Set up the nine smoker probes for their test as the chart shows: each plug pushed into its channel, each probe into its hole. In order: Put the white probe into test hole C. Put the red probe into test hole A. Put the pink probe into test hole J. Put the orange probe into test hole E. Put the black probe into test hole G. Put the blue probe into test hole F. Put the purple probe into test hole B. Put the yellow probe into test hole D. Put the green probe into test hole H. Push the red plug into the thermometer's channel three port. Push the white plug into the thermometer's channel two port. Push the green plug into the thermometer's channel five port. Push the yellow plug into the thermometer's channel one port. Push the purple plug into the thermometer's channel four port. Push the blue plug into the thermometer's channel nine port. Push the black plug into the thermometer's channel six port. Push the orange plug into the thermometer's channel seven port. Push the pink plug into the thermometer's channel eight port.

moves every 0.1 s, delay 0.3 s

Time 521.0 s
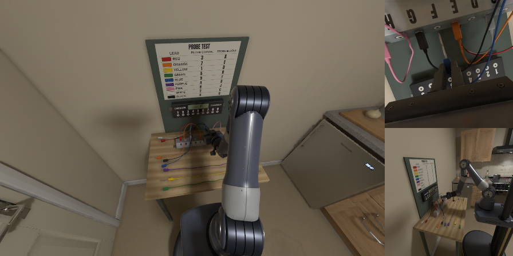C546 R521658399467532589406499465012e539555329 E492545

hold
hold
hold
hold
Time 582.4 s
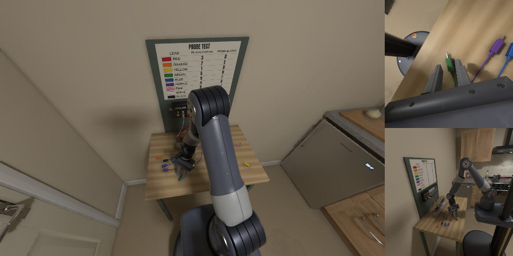C546 R482685332475590463417500556028e510553322 E492545

hold
hold
hold
hold
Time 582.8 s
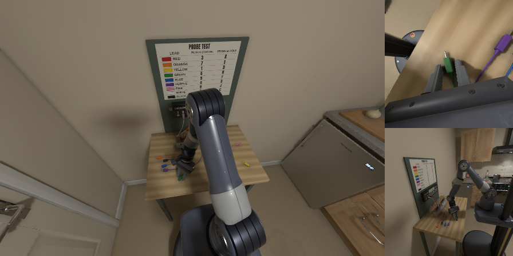C546 R483690332475590464417500556023e508557325 E492545

hold
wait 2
R502485502501504498500
R504468505502510496500
R508459513503519493500
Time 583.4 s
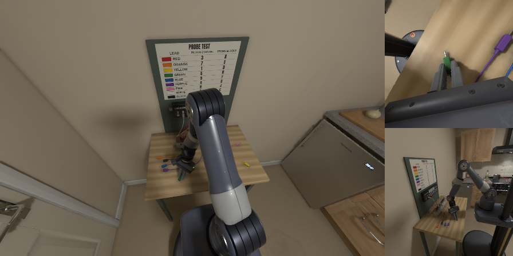C546 R482689332475590464417500556012e509557325 E492545

R513458521503527491500
R515461527503532491500
R517466530504533491500
R517469532504534492500
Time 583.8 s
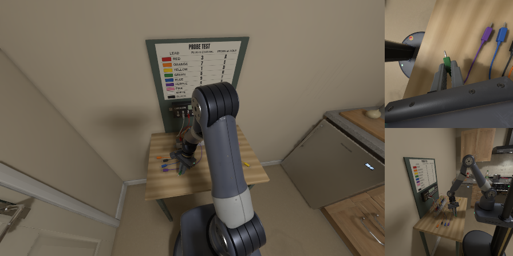C546 R485676336476593472431504573012e513548317 E492545

R517472533505534494500
R517473535505534496500
R518474536505534497500
R518475537505534498500
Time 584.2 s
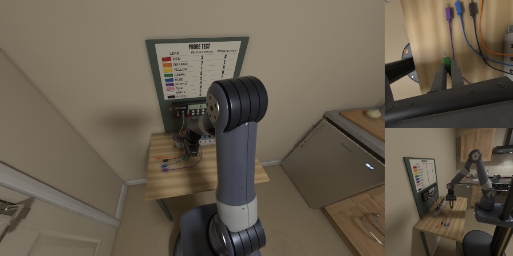C546 R491661350478597490476505597012e521539305 E492545

R517477537505534499500
R517479538505535501500
R517480539506535502500
R516482538506534503500
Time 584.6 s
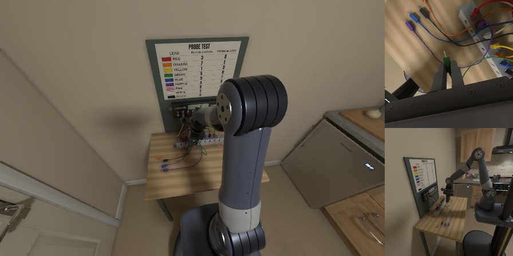C546 R499650366481598508526498596012e525537300 E492545

R515484539506533505500
R514487541507533506500
R513491542507533507500
R510496546507532507500
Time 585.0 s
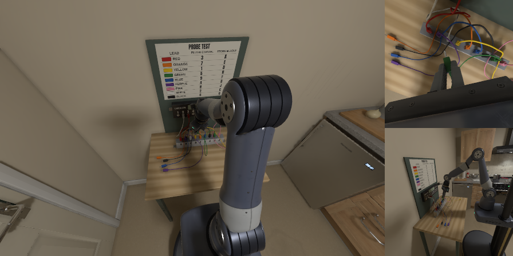C546 R505642383486596524571493570012e527537300 E492545

R507501547506529507500
R503505541505519505500
R500506530503509503500
R500504515
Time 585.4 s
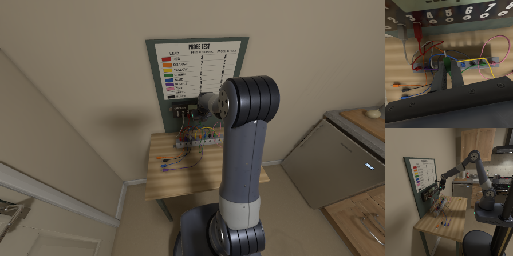C546 R510640403492592538596497528012e527540307 E492545

hold
hold
hold
R500500499
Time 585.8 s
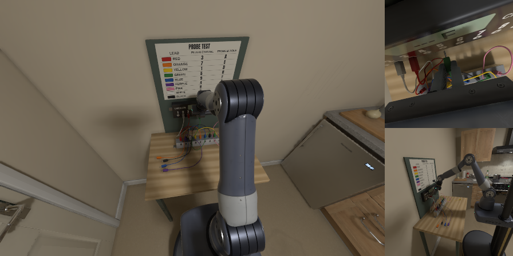C546 R510642414493590542599500515012e526545316 E492545

hold
hold
R500500499
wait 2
R500499499
hold
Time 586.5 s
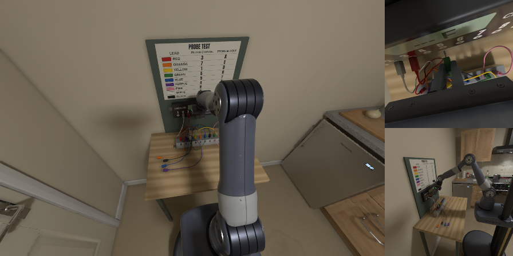C546 R510642414493590543599500515012e526545316 E492545

R500499500
R500498501
R500498503501500500500
R500499505
R500499507
R500499508502500501500
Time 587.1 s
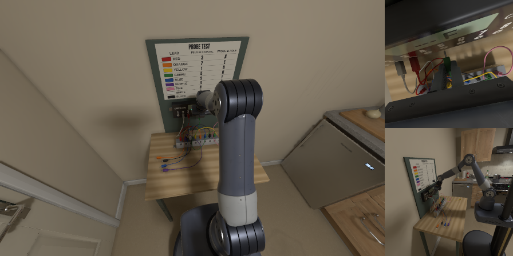C546 R510642414493590542599500515012e525545316 E492545

R499500509
R499499509
R499499509
R499499510502500500500
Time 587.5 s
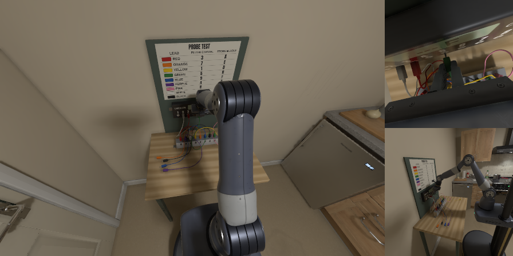C546 R510642417493590543599500515012e525547318 E492545

R499499509503500500500
R499499506505500501500
R500499504
R500499501501500500500
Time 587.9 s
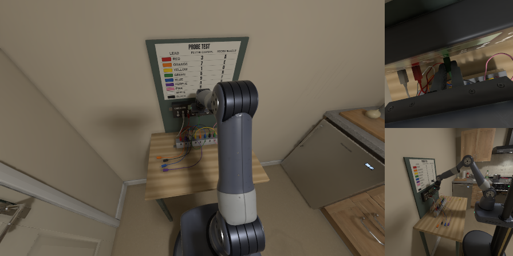C546 R509642419493590544599500515012e525548320 E492545

R501498499499500500500
hold
R501499499
hold
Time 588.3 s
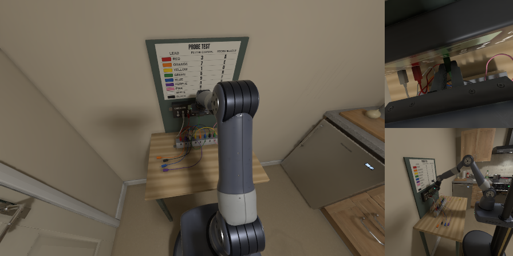C546 R509642419493589545599500515012e525547319 E492545

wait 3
R501498499
hold
hold
R501498498500500500510
R501498498500500500506
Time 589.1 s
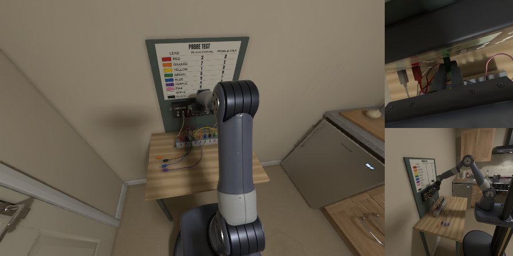C546 R509642419493589545599501515012e525547319 E492545

hold
R501500499
R502493496500502500500
R505480491499504500500
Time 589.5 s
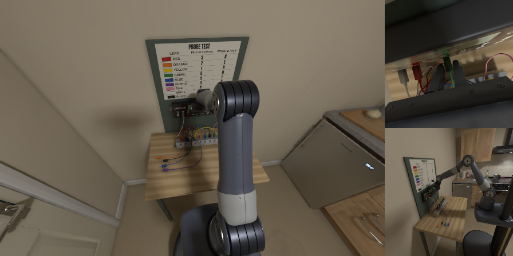C546 R509642418493589544599501515018e525547319 E492545

R514475481497511502500
R529482470495523504500
R539494462493532504510
R543505461493534504500
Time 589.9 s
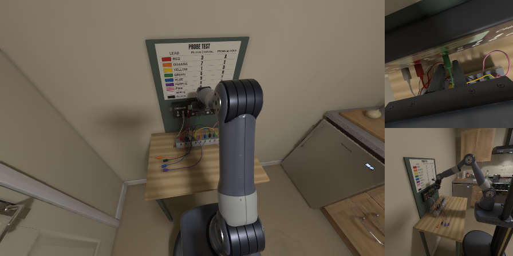C546 R511637416495590544599501510018e526545316 E492545

R545513461493535504500
R545517461494536503500
R544519462495536501500
R544520463495535501500
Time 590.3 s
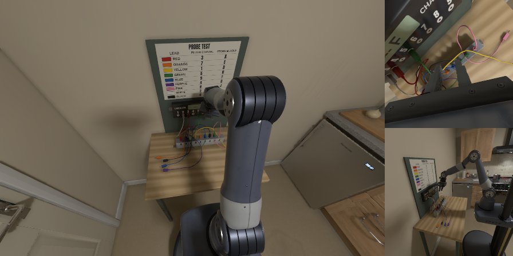C546 R528635401507594534593506464028e530539307 E492545

R543521464495535500500
R542522465496536499500
R542523465497536497500
R542524466497535496500
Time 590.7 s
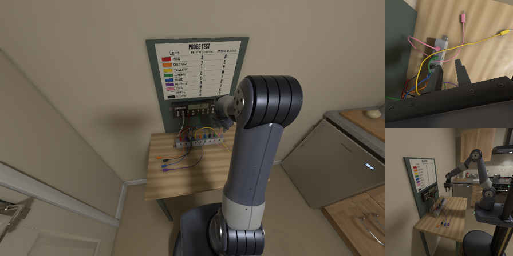C546 R547644384519596520561504421028e534538303 E492545

R541526467497535495500
R540528468498535494500
R538531470499535492500
R537535471499534491500
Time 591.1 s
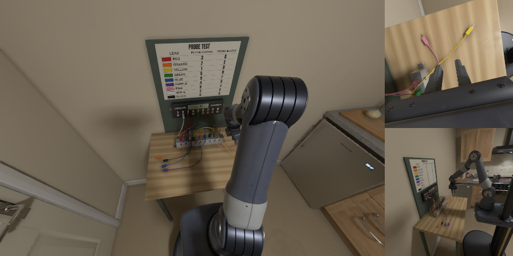C546 R565654370529596502512498401028e539539306 E492545

R530538476499528492500
R520540483500520494500
R511531491500511496500
R504514497500504498500
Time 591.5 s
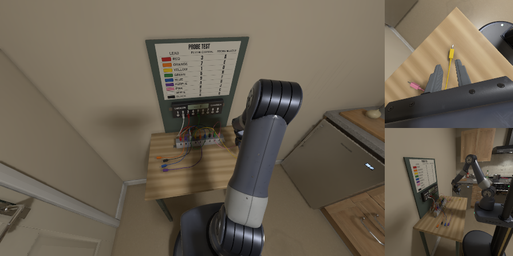C546 R581669357535592483462497408028e546545315 E492545

R501502499
hold
hold
hold
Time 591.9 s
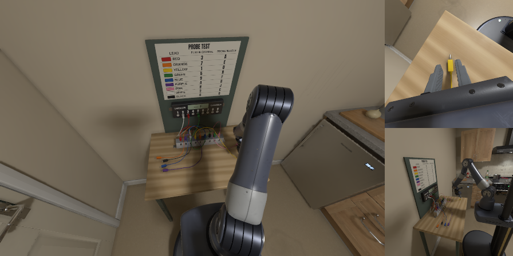C546 R585679353537590477449499414028e551553324 E492545

hold
R499500500
R499500501
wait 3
R499509500500513500500
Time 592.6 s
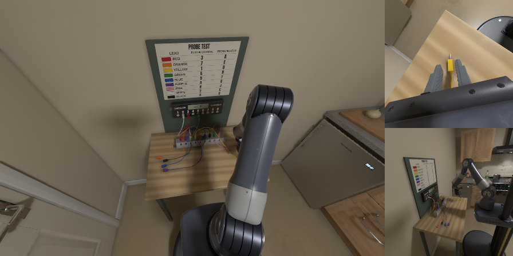C546 R585679354537590477449499414028e551553324 E492545

R499519501500525500500
R499524501500519500500
R499522500500508500500
R500514499
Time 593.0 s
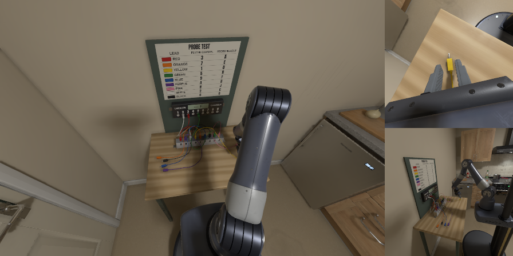C546 R585682354534590472438499422028e552555326 E492545

R500506499500501500472
hold
hold
hold
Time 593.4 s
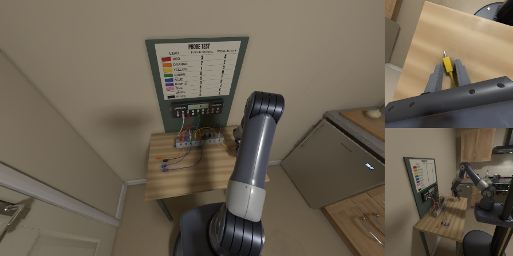C546 R585690354530590468428499430028e554563332 E492545

hold
hold
hold
hold
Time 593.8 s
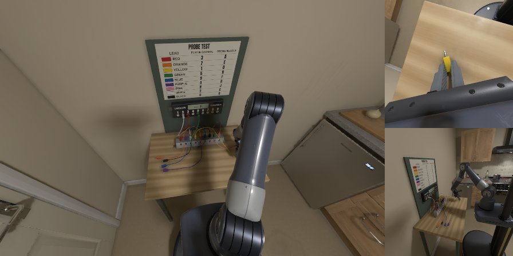C546 R584690354530590468428499430012e554563333 E492545

R497485500501496501500
R491469501501491503500
R478460503501482505500
R466458506502474506500
R457461508502469507500
R453465510501468507500
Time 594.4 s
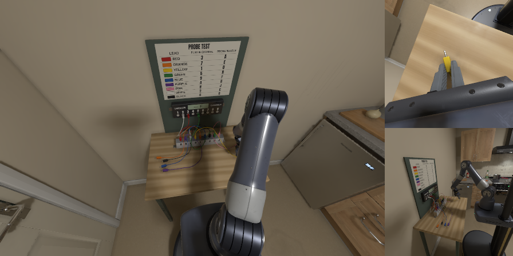C546 R583684354530591471433498426012e552558328 E492545

R451469512501467506500
R450472513501467505500
R450473515502467505500
R449475516502467504500
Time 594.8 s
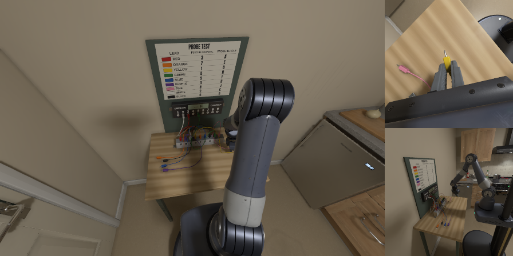C546 R563665359531594489477496403012e540544314 E492545

R448476517502467503500
R448478519502467502500
R449479520502468502500
R448480521503467501500
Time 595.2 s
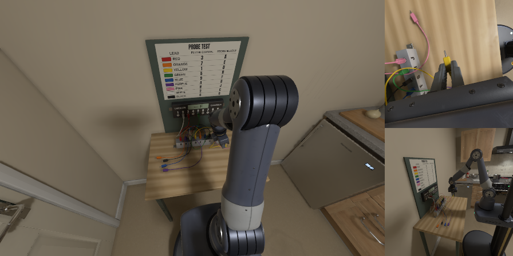C546 R541654366527596506527499404012e531537303 E492545

R448482522504467500500
R448483525504467500500
R449485527504467499500
R450488528505466498500
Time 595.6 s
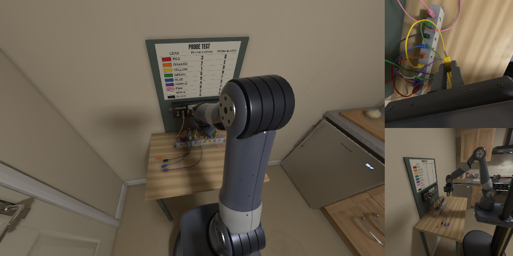C546 R518645374518596521570502429012e526535297 E492545

R451491531506466498500
R453495534506468498500
R458501539506472497500
R465506541506476498500
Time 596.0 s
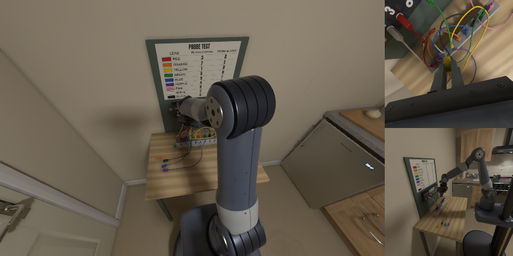C546 R498639384508594533594504466012e520537299 E492545

R478509537504484499500
R490508529502493500500
R497505516
hold
